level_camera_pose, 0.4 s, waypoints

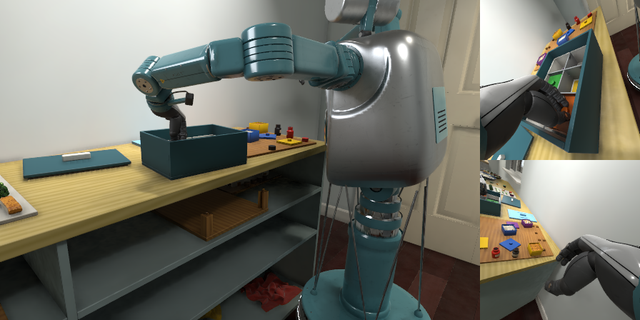R 344 26 1552, -17 95 -28, -98 -15 11, 48, tips 15 15 124, 21 78 126, 4 78 125. L -168 197 824, 3 100 3, -9 3 -100, 9, tips 15 -34 125, 25 -58 126, 6 -59 126. Base. Camera 1068, 1 27 96, 100 -2 0
R586507638483595472402485511048t500500500i500500500m500500500 L458549456503600503491503400009t500500500i500500500m500500500 B500500500

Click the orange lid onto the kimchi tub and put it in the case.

R586506638483595472402485511048t500499500 L458546456503600503491503400018t500505500i499494500m500494500
